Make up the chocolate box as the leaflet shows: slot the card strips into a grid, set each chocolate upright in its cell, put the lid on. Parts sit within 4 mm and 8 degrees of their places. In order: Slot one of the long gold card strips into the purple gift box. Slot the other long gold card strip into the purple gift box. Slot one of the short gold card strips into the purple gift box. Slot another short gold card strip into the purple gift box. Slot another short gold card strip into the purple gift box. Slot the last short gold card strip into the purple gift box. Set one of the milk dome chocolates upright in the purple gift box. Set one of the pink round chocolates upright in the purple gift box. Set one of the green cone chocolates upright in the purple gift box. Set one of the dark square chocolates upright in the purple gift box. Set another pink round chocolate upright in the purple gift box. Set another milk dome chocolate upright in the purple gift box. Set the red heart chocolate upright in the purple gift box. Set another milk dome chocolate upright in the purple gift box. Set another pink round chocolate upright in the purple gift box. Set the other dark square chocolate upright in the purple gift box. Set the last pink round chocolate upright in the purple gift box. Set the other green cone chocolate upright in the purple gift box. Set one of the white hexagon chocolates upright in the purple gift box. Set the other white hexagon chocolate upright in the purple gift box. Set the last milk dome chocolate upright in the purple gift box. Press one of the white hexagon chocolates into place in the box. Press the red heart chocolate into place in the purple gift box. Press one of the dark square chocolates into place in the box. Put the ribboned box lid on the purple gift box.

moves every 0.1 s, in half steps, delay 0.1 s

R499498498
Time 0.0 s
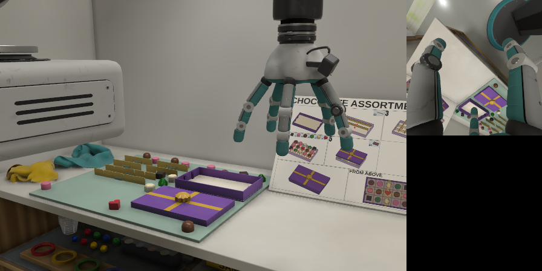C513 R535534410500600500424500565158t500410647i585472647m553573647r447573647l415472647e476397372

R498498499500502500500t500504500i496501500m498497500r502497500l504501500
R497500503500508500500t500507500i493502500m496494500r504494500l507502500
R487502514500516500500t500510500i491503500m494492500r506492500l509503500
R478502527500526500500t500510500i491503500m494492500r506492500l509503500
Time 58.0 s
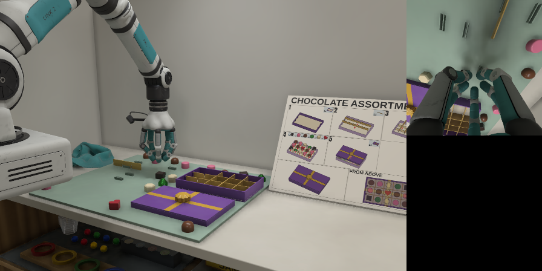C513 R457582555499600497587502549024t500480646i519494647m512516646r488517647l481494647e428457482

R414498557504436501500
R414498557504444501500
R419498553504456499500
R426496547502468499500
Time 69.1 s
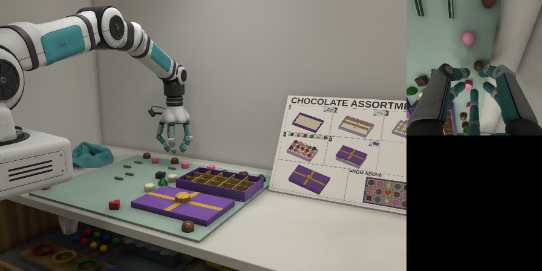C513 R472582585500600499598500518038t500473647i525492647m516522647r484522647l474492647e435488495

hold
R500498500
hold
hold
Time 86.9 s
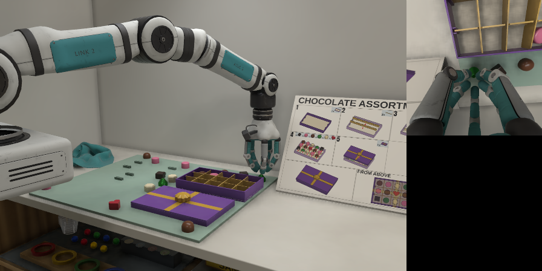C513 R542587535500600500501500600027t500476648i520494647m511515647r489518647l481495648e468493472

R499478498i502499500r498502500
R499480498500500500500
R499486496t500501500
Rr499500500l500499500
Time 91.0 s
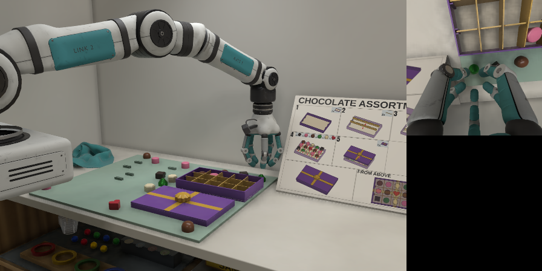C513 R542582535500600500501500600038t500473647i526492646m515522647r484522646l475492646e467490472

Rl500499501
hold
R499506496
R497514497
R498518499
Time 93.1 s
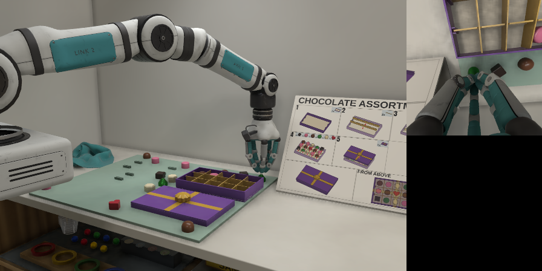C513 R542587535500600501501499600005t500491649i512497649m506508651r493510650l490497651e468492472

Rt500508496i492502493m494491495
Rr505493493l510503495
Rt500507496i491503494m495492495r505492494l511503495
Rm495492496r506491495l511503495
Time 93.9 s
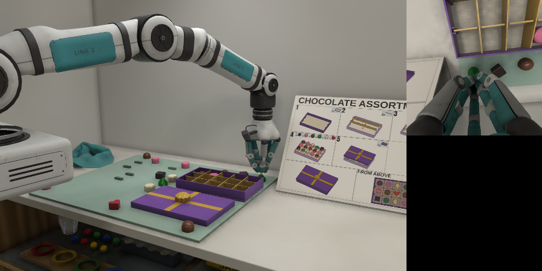C513 R542587535500600501501499600002t500492648i511496649m504506651r493510650l491498651e468492472

R480476489t500506496m493492495l510504495
R465474478i492503495r507490494
R447482467l509504495
R433494460t500506496m494492495r508490494
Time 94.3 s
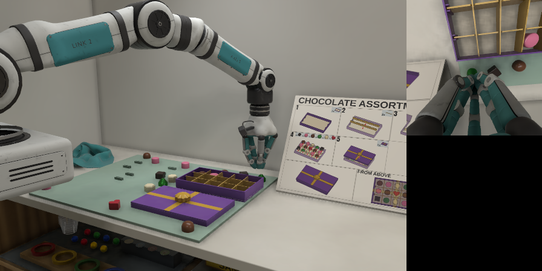C513 R537582532500600501501499600003t500492648i511496649m505506651r494510650l492499651e464478469

R436502462l508504496
R448504469t500505496
R468506480i493503495
R485508490m494492495r507490494l507505496
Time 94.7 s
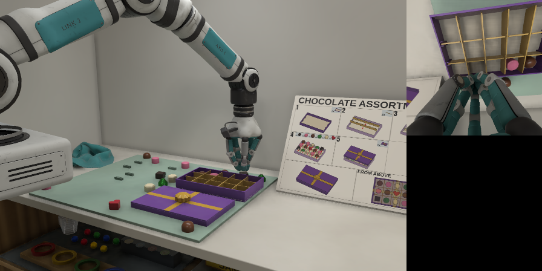C513 R525583525500600501501499600003t500491647i512496649m505506651r495510650l492499651e459466467

Rt500505497m495492495
hold
Ri493504496
Rl506505496
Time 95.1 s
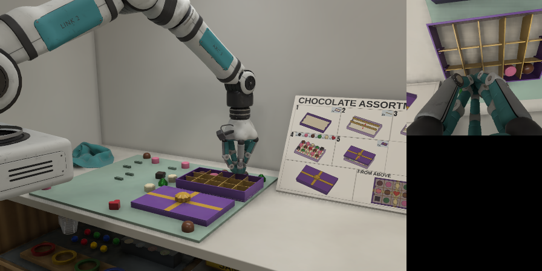C513 R524584525500600501501499600003t500491647i512496648m506505650r495511650l493500650e459466467

Rt500504497i494504496m494493496r507490494
R499494498t500498498i500502497m498498498r504494495l500504499
R499488498498500501500t500485500i511498499m506509500r496504498l486499501
R499478498t500480500i519496499m511516497r491512497l475496498
R499470498t500480500i518496500m511517497r491512498l475495497
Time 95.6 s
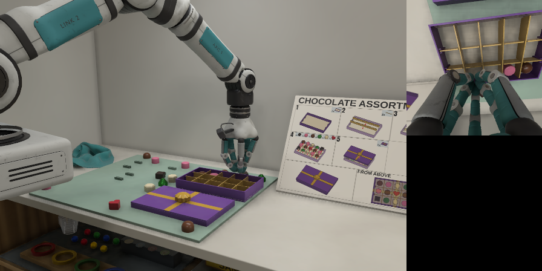C513 R524583525500600500501500600013t500482646i517495647m508508650r494513648l489500651e459466467

R499472498t500489499m509514497l482494497
R499482496t500496500i504498500m505508499r495505500l493496498
R499492498l499497499
Rt500501501i499499500
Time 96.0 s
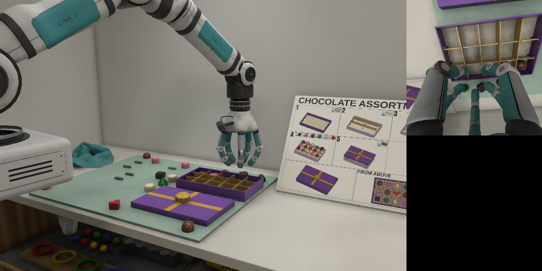C513 R524578524500600500501500600044t500467646i532491647m518523646r485524647l469494647e458464466

Ri499500500r499500500l501498500
Rt500502500i498500500r499500500
Rr499500500l501499500
hold
Rr499500500
R504498501m499500500
R514498506t500501500i499500500r500499500l503499500
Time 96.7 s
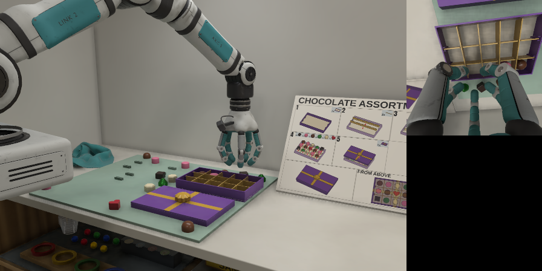C513 R524578525500600500501500600044t500469646i530491647m518524646r483524647l470492647e458464466

R536500517t500502500l502499500
R555504528t500503499i495501498m497496498r503495498l506501498
R566514536t500501500i499500500m500499500r500499500l502501500
R566522536l501500500
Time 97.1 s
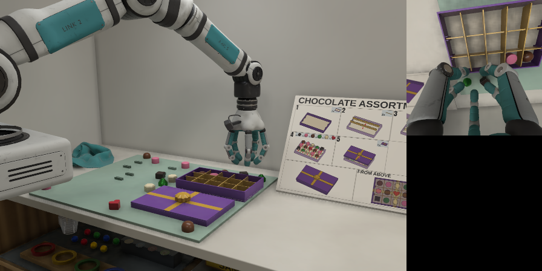C513 R533579530500600500501500600039t500472646i527491646m516523646r484521646l474491646e464477469

R549520526t500503499i496501499m498497499r502497499l504501498
R528510513t500501500i499500500m499500500r500500501l501500500
R512500505t500501499i498501499m499499499r502498499l502501499
Rt500498501i502500501m501502501r499501501l498499501
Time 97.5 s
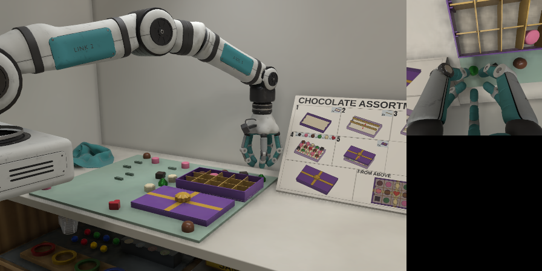C513 R542582535499600499501501600037t500473646i525492646m516522646r485521646l476492646e468491472

R499498498t500499500i500500501m500500501r501499499l500500501
Rt500503499i495501498m497496498r503496498l504502498
Rt500505498i493502497m496494497r504494497l507502497
R499504498
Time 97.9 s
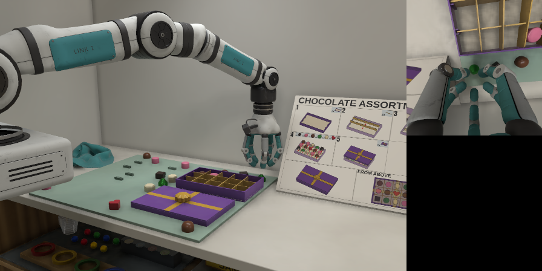C513 R542582535500600500501500600031t500475645i522493645m514519644r487517644l479493644e468491472

R498512499t500498502i504499502m503503502r497505502l494498502
R498518499m503504503r496506503l493498503
R498518499i504499503r498504503l496499503
R499512498t500503500i498501501m499499501r502498501l503501501
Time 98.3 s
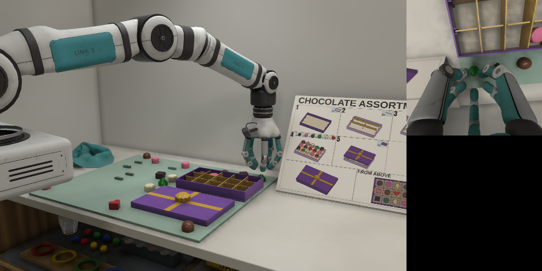C513 R542586535500600500501500600037t500473647i525492646m516521646r485521646l475492647e468493472

Rt500506500i496501500m497497500r503496500
Ri495502500m497496500r503495500l505502500
Rt500505500i495502500m497496500r503495500l505502500
Rt500505500i495502500m497496500r503496500l505502500
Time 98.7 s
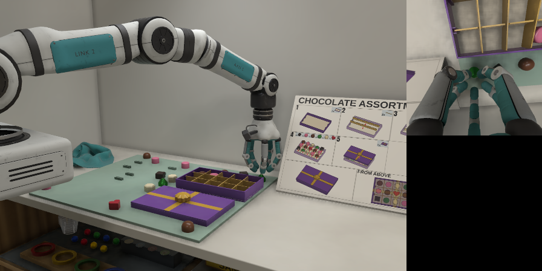C513 R542587535500600500501500600026t500479647i520494647m513518647r488516647l480494647e468493472

Rt500505500i494502500m497496500r503495500l506502500
Rt500505500i494502500m497496500r503495500l506502500
Rt500505500i494502500m497496500r504495500l506502500
Rt500505500i494502500m497495500r504495500l506502500
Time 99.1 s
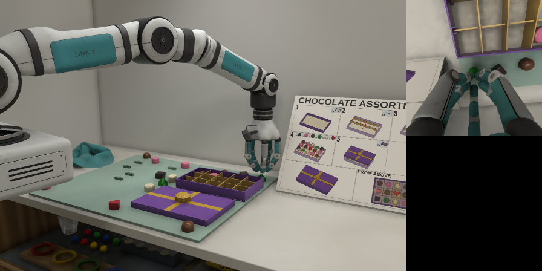C513 R542587535500600500501500600013t500486647i514496647m509513647r492511647l487496647e468493472

Rt500505499i494502499m497495499r504495499l506502499
Rt500506500i494502499m496495500r505493501l508502501
Rt500506500i492502502m496495500l508503501
Rt500507499i492502501m496494499
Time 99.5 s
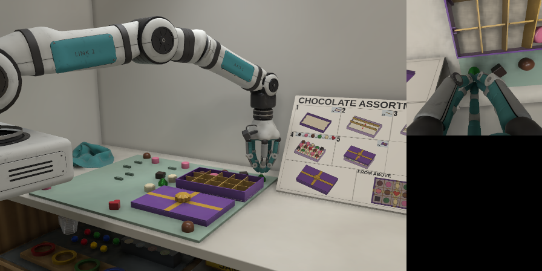C513 R542587535500600500501500600007t500489649i510497650m508510649r494509651l490497651e468493472

Rt500506498m494492500r504493498
Rt500509495i488504494m494492494r507489494l513504494
Rm494492493r507489495l512504495
Rt500508496
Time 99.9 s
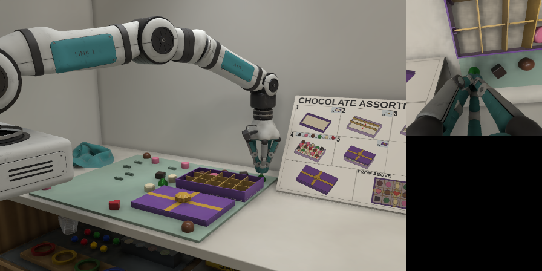C513 R542587535500600500501500600005t500490649i508498651m507510651r495508651l491497651e468493472

Rt500508496m494491494r507489495
Rt500507496i491503496m494490494r507489494
R497492497r507489494l510503495
R496484495r507490494
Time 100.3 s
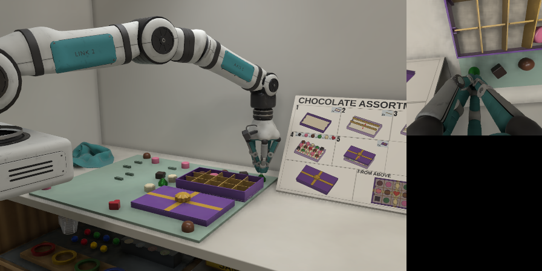C513 R542587535500600500501500600005t500490649i507499651m508510650r496508651l492497651e468493472

R485476490i491504495m494491494l509504495
R471474483t500507495r507491494
R451478472l508505495
R436490462t500507496i492505496l508505496
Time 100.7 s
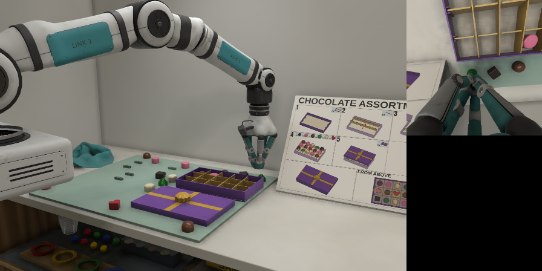C513 R536582532500600500501500600005t500489648i507498650m509510649r498507650l493497651e465480470

R435498460t500506496m494491494r507491494l507505496
R442504464500500500500
R460508476r507491494
R480508487l506505496
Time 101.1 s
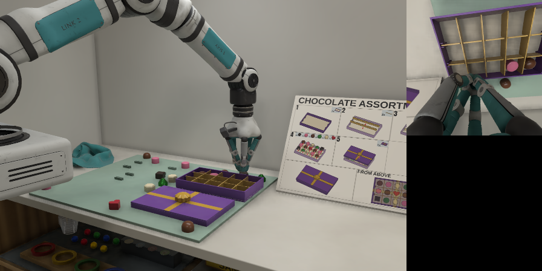C513 R525583525501600500501500600005t500488648i507498651m510509649r499507650l493497651e459466467

Ri491505495m494492494r507492494
R499500498t500506496r508492494l505505495
Rm494492495
Rt500505496r507492494
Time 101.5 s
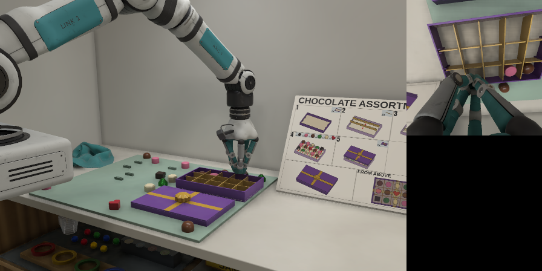C513 R524584525500600500501500600005t500489647i507498650m511509649r499506650l491498651e459466467

Rt500505497m494492495l506505496
R499496498t500501498i495504498m496495496r505495497l503504498
R499492498t500491499i507500500m503504498r498505500l491500500
R498482499t500480499i519496498m509512498r490516498l479496498
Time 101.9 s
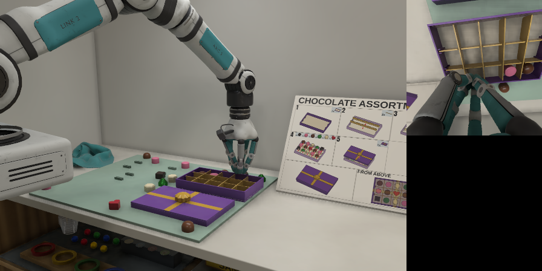C513 R524584525500600500501500600007t500487647i507497651m512509648r499506650l490498650e459466467

R498470499t500480500i522495498m510514499r488518498l478495497
R499470498i523493499m507512500r486519500l483494497
R499480496t500496500i511496498m503507500r492509499l492496499
R499490496i503498498m500503500r496503499l498498500
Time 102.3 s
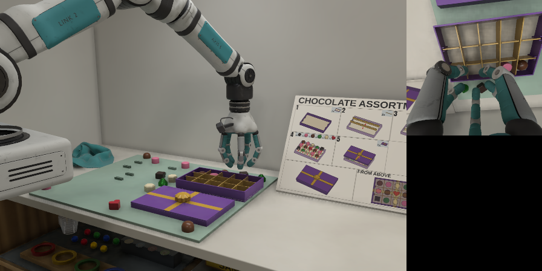C513 R524578525500600500501500600046t500466646i530492648m521523647r486525648l468493647e458463466

R499494498t500502500m499501500r498500499l501499500
Rm498500500r498500499
hold
Rt500501500l501499500
Rr499500500l501499500
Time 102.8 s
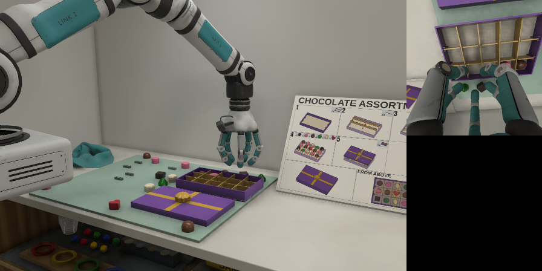C513 R524578525500600500501500600045t500469646i529491647m519524647r484525646l469491647e458463466

Rm499500500l501500500
R504498499t500501500l501500500
R509498504t500499500i499500500
R529500515t500503500i497500500m498498500r501497500l504501500
R551502528t500501500i497500499m498498499r501497499l503501499
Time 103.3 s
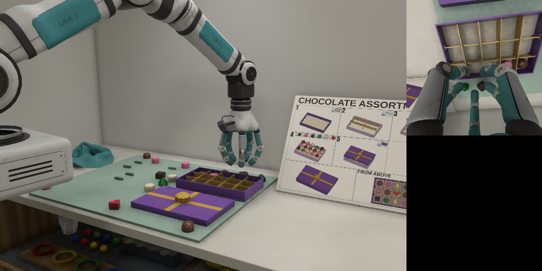C513 R525578526500600500501500600044t500469646i528491647m518524647r484524646l470491647e458464466

R565510534t500505498i493502497m495494497r504494497l508502497
R568518535t500501500i499500500m499499500r500499500l502500500
R555522528i499500500m499500500r500500501l501500500
R533514516t500503500i496501499m498497499r502497499l504501499
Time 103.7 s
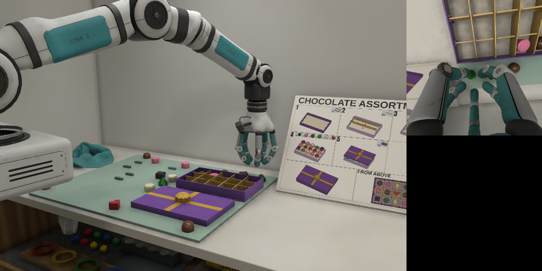C513 R540582534499600499501501600037t500472646i524492646m515521646r485521646l475492646e467486471

R516504506t500501501i501500501m501501501r499501501l499500501
R504498501t500501500i499501500m499499500r501498500l502501500
R500498500i503499501m502502501r498502501l497499501
hold
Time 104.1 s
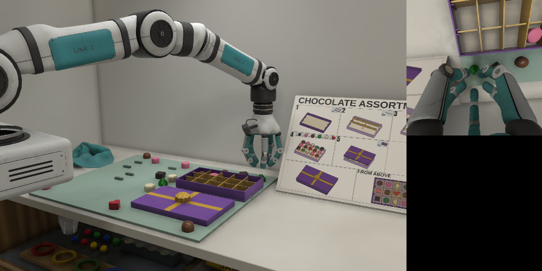C513 R542582535500600500501500600035t500474646i524492646m515521646r485520646l476493646e467490471

Rt500499501
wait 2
R499496496
R499494496
R499496496
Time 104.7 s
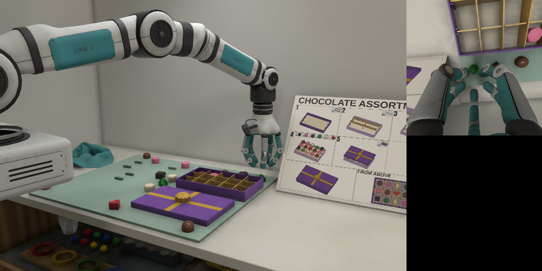C513 R542582535500600500501500600038t500473647i525492646m516522646r484522646l475492646e467490471

R499500498
hold
hold
Rl499499501
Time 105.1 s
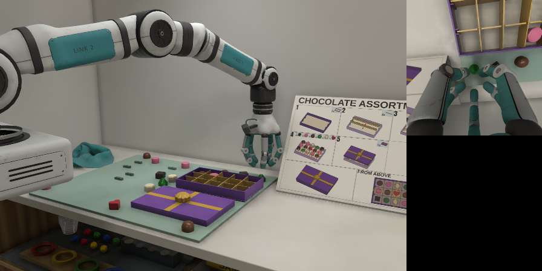C513 R542582535500600500501500600038t500473647i526491646m516522646r484522646l475492646e467490472

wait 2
R497506497
R497514497
R498518499
R499518498t500502499i499500500l502501499
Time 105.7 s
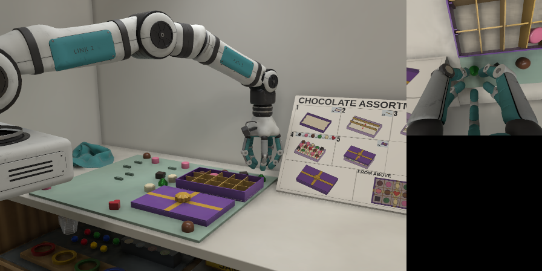C513 R542585535500600500501500600038t500472647i526491646m516522646r484522646l474491647e468491472

R499510498t500506499i496501500m498497500r502497500l506502499
R499502498502500499500
Rt500504500i496502500m497497500r503497500l505502500
Rt500504500i496502500m497497500r503497500l504502500
